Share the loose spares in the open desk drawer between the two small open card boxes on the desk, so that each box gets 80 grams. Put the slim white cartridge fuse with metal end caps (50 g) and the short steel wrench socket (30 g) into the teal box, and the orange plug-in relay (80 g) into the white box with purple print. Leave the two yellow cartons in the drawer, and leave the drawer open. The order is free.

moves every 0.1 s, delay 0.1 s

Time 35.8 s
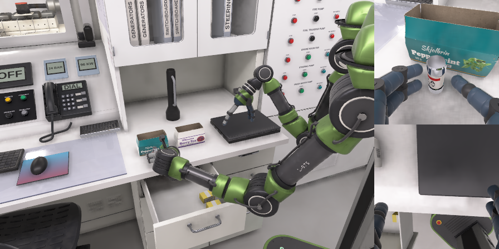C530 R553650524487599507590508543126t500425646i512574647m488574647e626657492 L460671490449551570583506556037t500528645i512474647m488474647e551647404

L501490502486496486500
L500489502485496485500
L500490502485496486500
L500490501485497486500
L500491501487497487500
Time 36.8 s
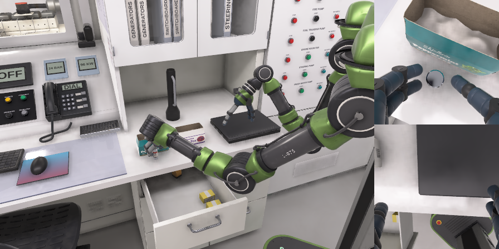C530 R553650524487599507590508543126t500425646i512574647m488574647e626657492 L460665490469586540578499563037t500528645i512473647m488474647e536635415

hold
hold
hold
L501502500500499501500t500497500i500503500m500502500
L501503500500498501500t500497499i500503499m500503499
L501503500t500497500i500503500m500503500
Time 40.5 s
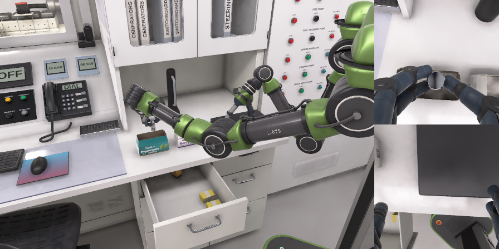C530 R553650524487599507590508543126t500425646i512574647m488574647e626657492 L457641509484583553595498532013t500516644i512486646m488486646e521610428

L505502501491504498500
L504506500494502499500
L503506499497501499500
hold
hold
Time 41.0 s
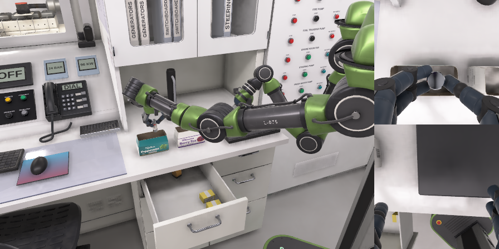C530 R553650524487599507590508543126t500425646i512574647m488574647e626657492 L458643510489590543596499527013t500516644i512486646m488486646e519601433

Lt500491497i500510496m500510496
hold
hold
hold
hold
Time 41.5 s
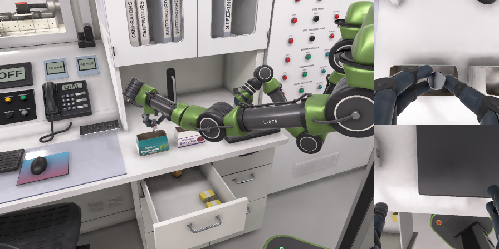C530 R553650524487599507590508543126t500425646i512574647m488574647e626657492 L458643510489590542596499527013t500516644i512486646m488486646e519601433

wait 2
L502507498500501500500
L502514497500502501500
L502524497501502501500
L501528497501503501500
L501531498501503501500
L501529498501503501500
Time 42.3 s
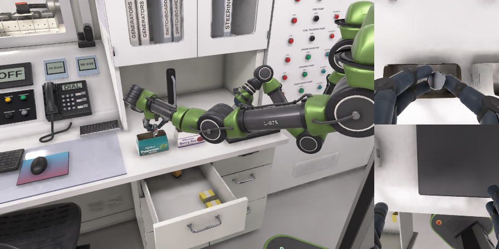C530 R553650524487599507590508543126t500425646i512574647m488574647e626657492 L458652510490590543597499524013t500516644i512486646m488486646e519602433

L502525499501502501500
L502521499501502501500t500493498i500507498m500507498
L502513499t500497499i500502499m500502499
Lt500501500i500499500m500499500
Lt500502500i500498500m500498500
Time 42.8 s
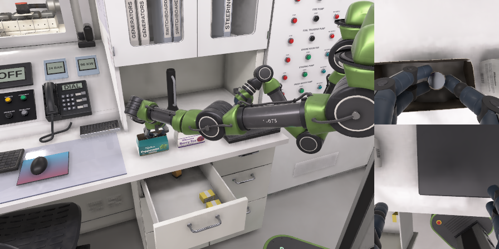C530 R553650524487599507590508543126t500425646i512574647m488574647e626657492 L458661510490589545598500521014t500517645i512486646m488486646e518599433

Lt500503500i500497500m500497500
Lt500503500i500497500m500497500
Lt500503500
Lt500503500
hold
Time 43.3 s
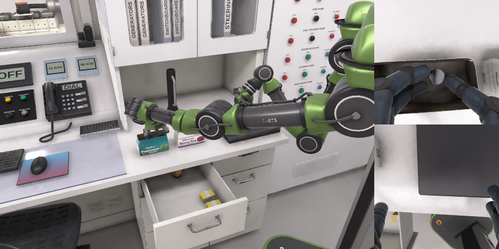C530 R553650524487599507590508543126t500425646i512574647m488574647e626657492 L458662510490589545598500521021t500520645i512482646m488482646e518599433

hold
hold
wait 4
L502491499
L502483498t500505500i500494500m500495500
L501472498t500514501i500485500m500486500
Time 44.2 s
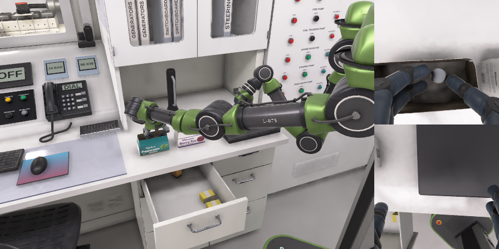C530 R553650524487599507590508543126t500425646i512574647m488574647e626657492 L458659510490589545598500521025t500523644i512480647m488480646e518600433

L498467494502499500500t500514501i500484500m500484500
L489468483507498501500i500488500
L481475470513496502500m500493500
L479490456517494505500m500497500
L485504447518492508500t500501500
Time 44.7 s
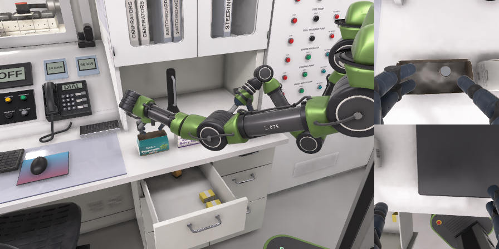C530 R553650524487599507590508543126t500425646i512574647m488574647e626657492 L454649504487584552597500524055t500537645i512465647m488465647e518606428

L498519442517492510500
L510528441515493511500
L521535443512495511500
L526539446510497511500
L530541450508499510500
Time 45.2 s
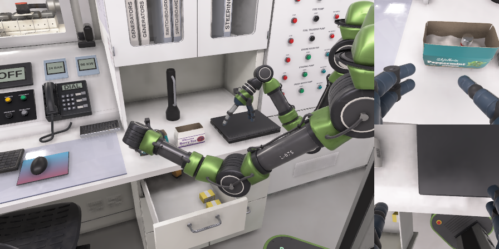C530 R553650524487599507590508543126t500425646i512574647m488574647e626657492 L456659479469567568594508534056t500537645i512464647m488464647e536638405

L531542455506501509500
L531543462504504508500
L530545470503506507500
L530550480502509506500
L530556490502511506500
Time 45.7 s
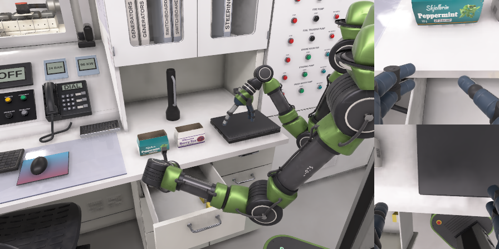C530 R553650524487599507590508543126t500425646i512574647m488574647e626657492 L467676464465558573594516531056t500537645i512464647m488464647e551649395

L528558505502513505500
L525558519502514504500
L521553534503513503500
L518549543504512503500
L514543546506508502500
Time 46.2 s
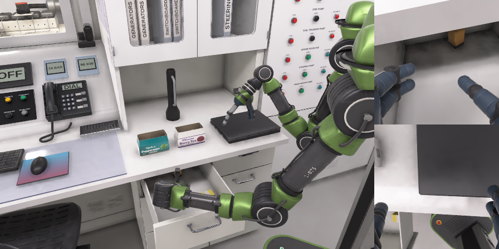C530 R553650524487599508590508543126t500425646i512574647m488574647e626657492 L478702472477552582597522513056t500537645i512464647m488464647e554650397

L512538544508505501500
L510532541509500500500
L508527539509495500500
L506520535507490499500
L505514531505487499500
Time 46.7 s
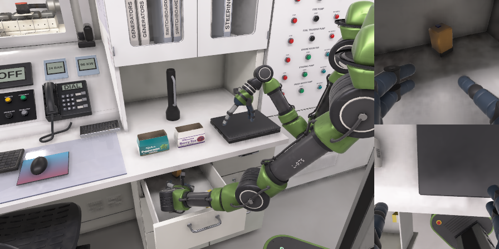C530 R553650524487599508590508543126t500425646i512574647m488574647e626657492 L482716490477542588597521516056t500537645i512464647m488464647e545643406

L503508526504486498500
L503505522503487498500
L503502519503487498500
L503501517503488498500
L504500515503488497500
